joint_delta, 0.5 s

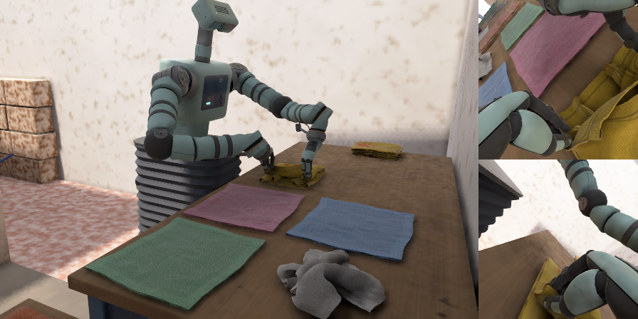R joints 31 56 -38 112 123 -57 -46, 389 -108 844, 0 42 -91, 0 91 42, 0, tips 12 29 105, 18 41 105, 4 42 106. L joints 78 -1 -40 44 88 -95 -14, 538 -111 844, 0 26 -97, 0 97 26, 0, tips 12 -33 104, 18 -45 105, 4 -47 105. Torso joints 220. Base. Camera 888 -1347 1214, -43 87 -25, 89 45 1

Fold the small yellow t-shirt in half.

R496501503498504498493499t501501500i500498499m500499499 L507498487489508513494499t500499499i500501500m500500500 B500500500
